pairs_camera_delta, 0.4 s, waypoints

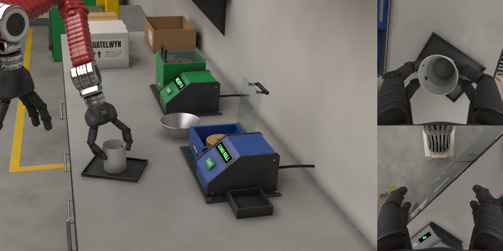R -358 18 1141, -3 91 41, 53 -33 78, 126, tips 18 -74 147, 18 74 147, -18 74 147, -18 -74 147. L -223 75 1647, 31 92 23, -90 36 -26, 57, tips 19 33 146, 18 -39 146, -18 -35 146, -18 38 147. Camera 808, 2 -91 -41

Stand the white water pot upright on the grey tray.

R: position x=+0 y=+0 z=+0 | L: position x=+0 y=-3 z=-1 grip=+2 thumb thumb_x=+0 thumb_y=+1 thumb_z=+0 index index_x=+0 index_y=-1 index_z=+0 middle middle_x=+0 middle_y=-1 middle_z=+0 ring ring_x=+0 ring_y=+1 ring_z=+0
